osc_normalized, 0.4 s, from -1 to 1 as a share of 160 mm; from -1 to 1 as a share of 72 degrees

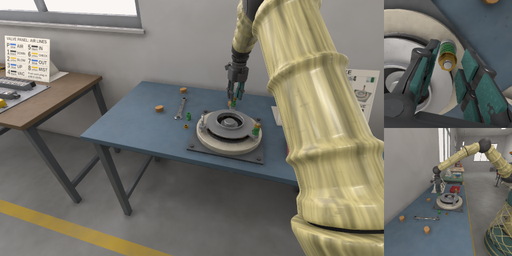R 887 -464 143, -1 -1 -100, -2 -100 1, 32. Base. Camera 133 -24 608, 75 -22 -62, -28 -96 0

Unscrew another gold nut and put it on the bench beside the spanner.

[0.002, 0.003, 0.003, 0.000, 0.000, 0.000, 0.99, 0.000, 0.000, 0.000]
